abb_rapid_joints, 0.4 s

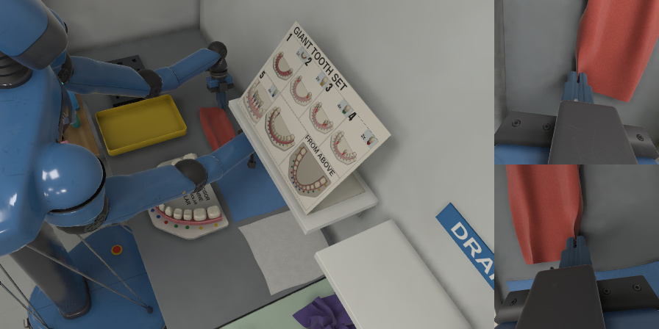R joints -25 50 33 30 -74 -71, 619 157 19, -5 50 -86, 100 1 -6, 3. L joints 23 44 47 19 -99 -111, 632 370 25, 1 -34 -94, -100 -1 0, 2. Torso joints 613. Base. Camera 163 -695 1252, 30 50 -81, 92 -38 10
T_ROB_R: MoveAbsJ [-25.3,49.6,32.9,29.7,-74.0,-70.8], vmax, fine, tool0;
T_ROB_R: g_MoveTo 2.9;
T_ROB_L: MoveAbsJ [22.7,44.2,47.5,18.8,-98.9,-110.5], vmax, fine, tool0;
T_ROB_L: g_MoveTo 2.3;
Set_torso [612.6];
Set_base [0.0,0.0,0.0];

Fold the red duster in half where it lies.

T_ROB_R: MoveAbsJ [-25.3,50.0,31.9,29.6,-73.3,-71.1], vmax, fine, tool0;
T_ROB_R: g_MoveTo 4.6;
T_ROB_L: MoveAbsJ [22.8,43.9,47.8,18.8,-99.0,-110.5], vmax, fine, tool0;
T_ROB_L: g_MoveTo 4.1;
Set_base [0.1,0.1,0.0];
